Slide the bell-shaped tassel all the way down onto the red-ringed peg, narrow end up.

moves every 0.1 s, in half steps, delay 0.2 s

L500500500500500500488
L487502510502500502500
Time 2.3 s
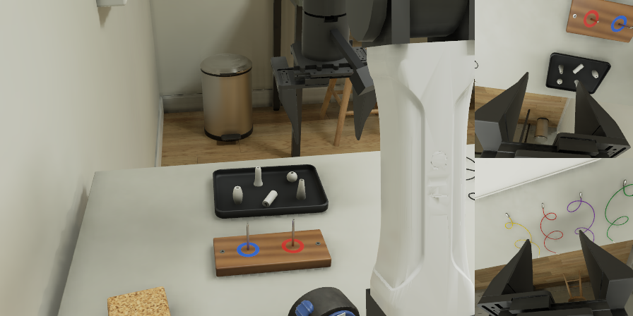C530 R671581416499600500400499491075 L524580401501600500401501489075

L467504527507502505480
L442510547513502506500
L414518567521504509488
L400536577526506511500
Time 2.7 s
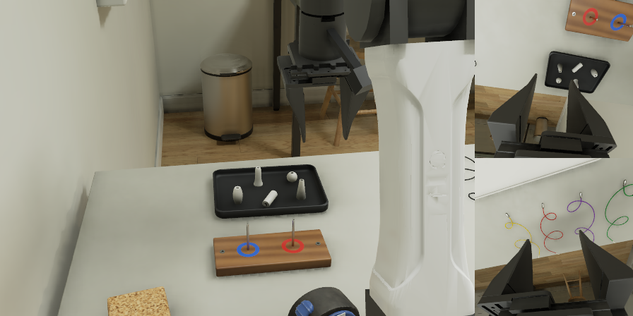C530 R671581416499600500400499491075 L520581404500600502401500488040

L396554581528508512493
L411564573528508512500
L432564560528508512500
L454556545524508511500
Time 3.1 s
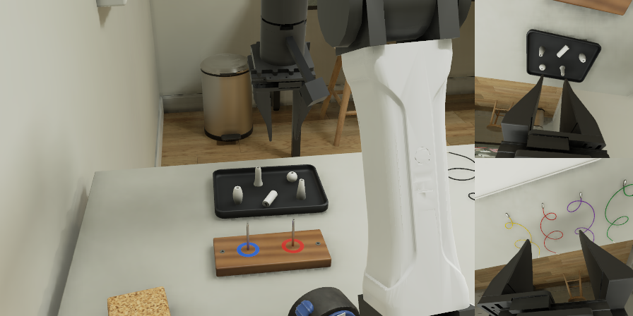C530 R671581416499600500400499491075 L506588413496599512401498488032

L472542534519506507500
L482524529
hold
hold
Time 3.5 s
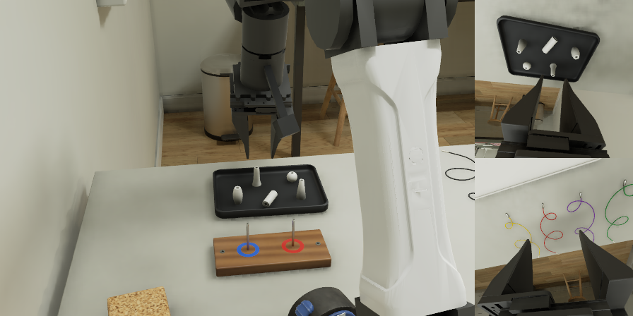C530 R671581416499600500400499491075 L503595416494598518401496490032

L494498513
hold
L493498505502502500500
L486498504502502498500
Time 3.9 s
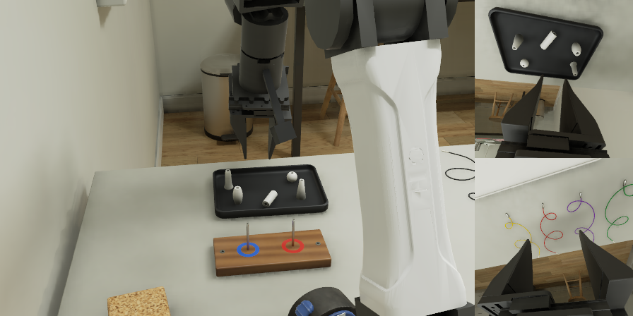C530 R671581416499600500400499491075 L502595417494598520401496490032

L471504506501502496500
L457512508
L449526507501504494500
L451540509
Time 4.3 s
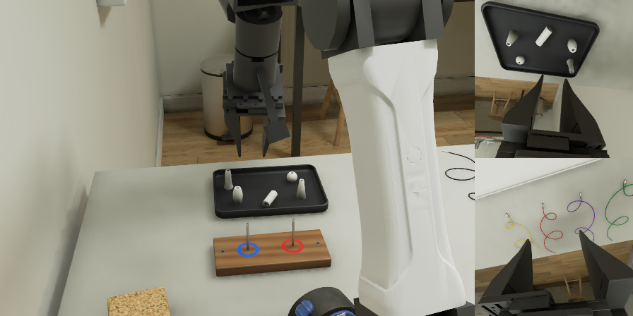C530 R671581416499600500400499491075 L499595418494598521401496489032

L463546509503506494500
L475546512505506495500
L488538512
L496530513
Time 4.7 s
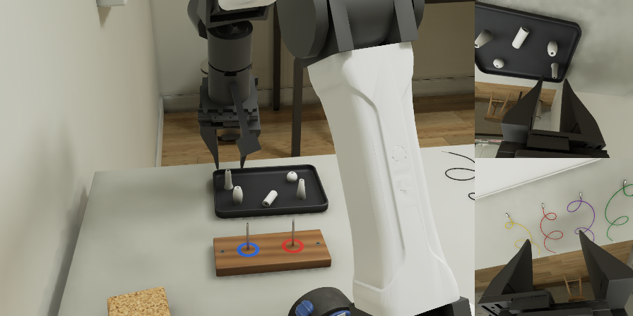C530 R671581416499600500400499491075 L492601418497598520401499489032

L500522512
L500518512
hold
hold
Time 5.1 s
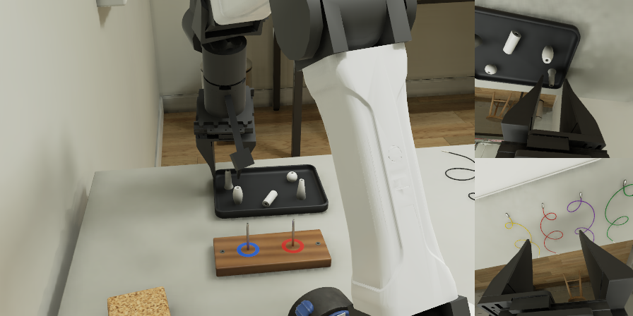C530 R671581416499600500400499491075 L492605418498598521401500490032

L501506506
hold
hold
L503502508
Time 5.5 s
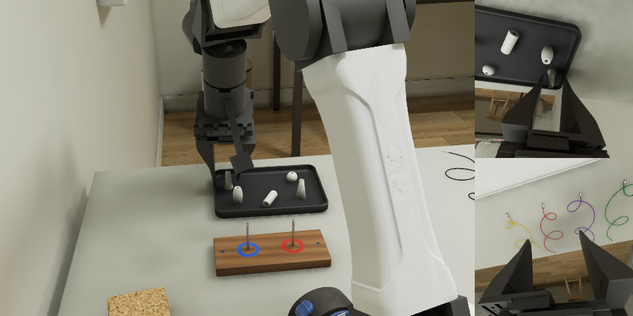C530 R671581416499600500400499491075 L492606418497598521401500490032

L506502511504504499500
L506502513
L506500513504504499476
hold
hold
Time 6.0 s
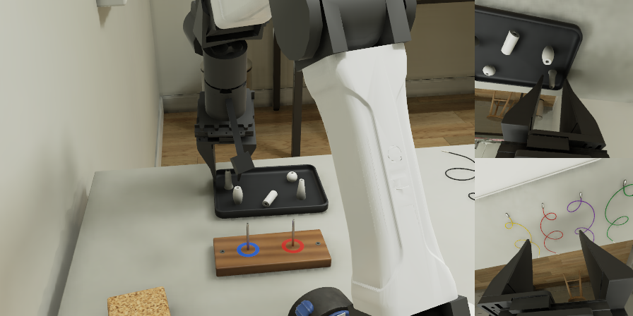C530 R671581416499600500400499491075 L492606419498598522400499491012

L501502508
L501502508502502500497
hold
hold
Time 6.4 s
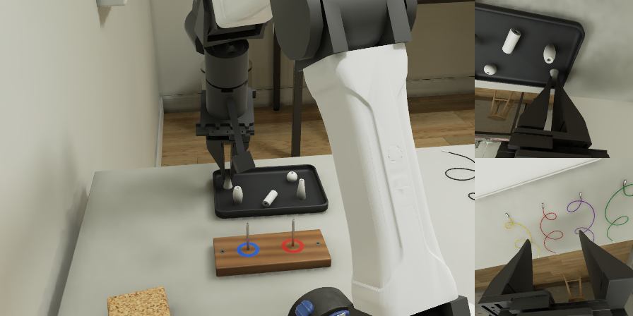C530 R671581416499600500400499491075 L492605420497598522400499491008

hold
L502486502
L504468499500502498500
L505446491
L507432477
L512434454
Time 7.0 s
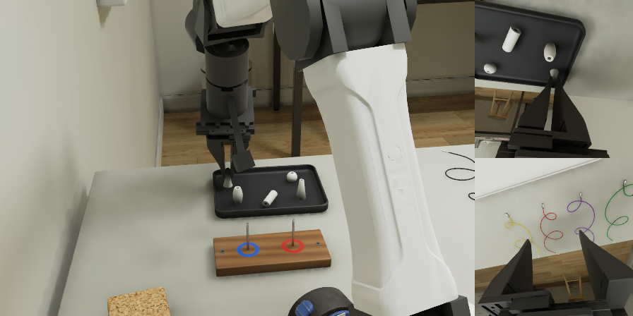C530 R671581416499600500400499491075 L492603421497597523400499491008

L517446435
L517466433495502497500
L514484441
L511496462498502498500
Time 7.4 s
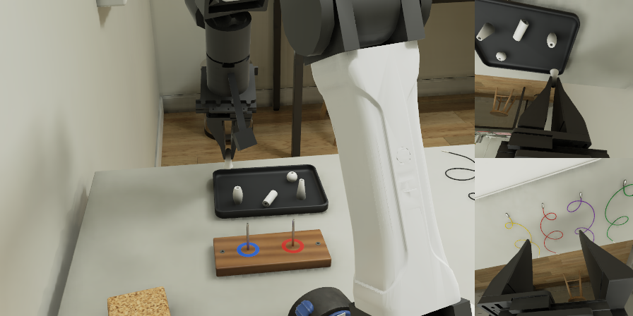C530 R671581416499600500400499491075 L493594416497597524400499491008

hold
hold
hold
L510484488502500498500
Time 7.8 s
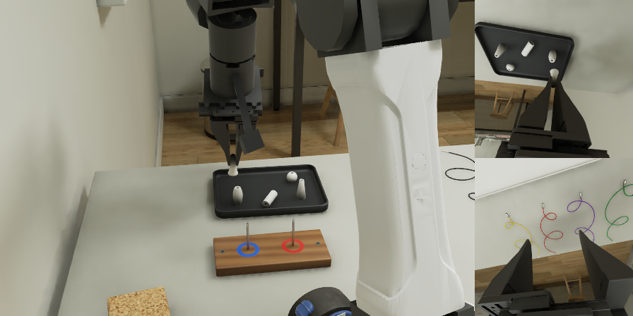C530 R671581416499600500400499491075 L495594409498598521400500491008

L522470473
L537458450499498496500
L552452426497498494500
L562456409493498491500
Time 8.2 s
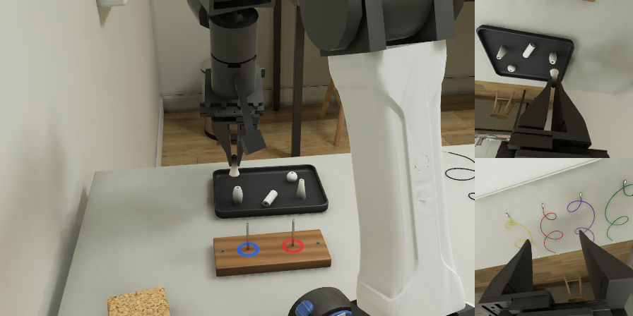C530 R671581416499600500400499491075 L496592408497597523400499491008

L567462400
L566476396493496491500
L564488396
L556502411495496493500
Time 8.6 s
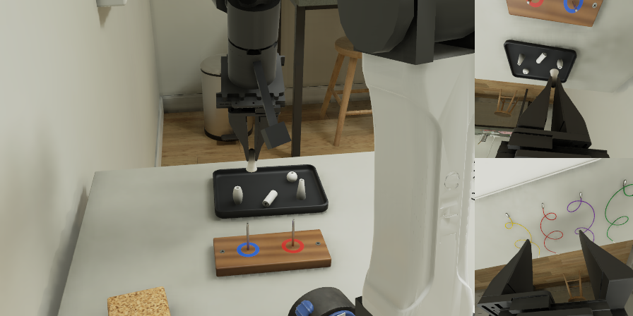C530 R671581416499600500400499491075 L503585396499598522400501491008

L545512433499496494500
L533518459
L521518479
L512514496
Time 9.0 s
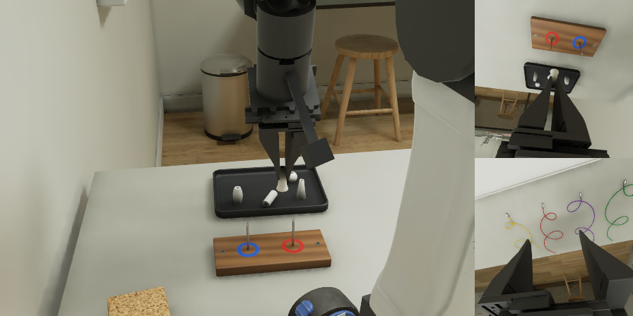C530 R671581416499600500400499491075 L511585382501598520400503491008

L505512507504498499500
hold
hold
hold
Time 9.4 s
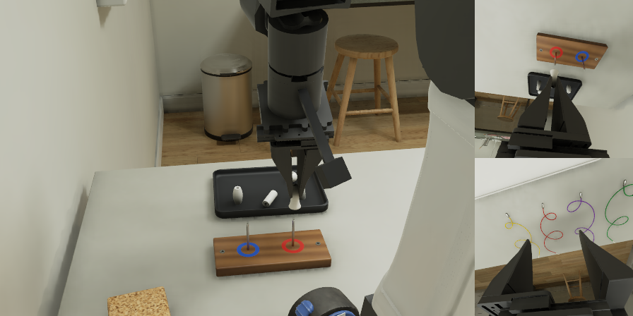C530 R671581416499600500400499491075 L513587380502598519401504490008

hold
L503510506500498498500
L503516506
L503522506
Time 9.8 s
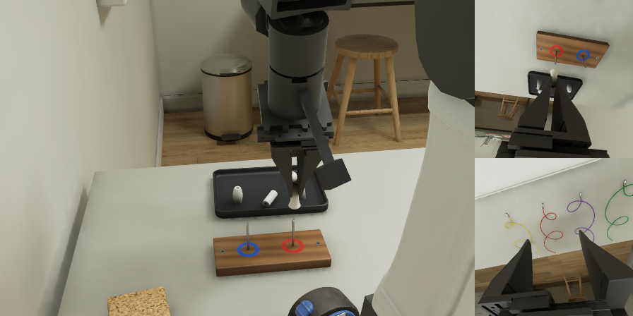C530 R671581416499600500400499491075 L513588381501598520401504490008

L501522508
L501518510
L499514510502498500500
L499510510
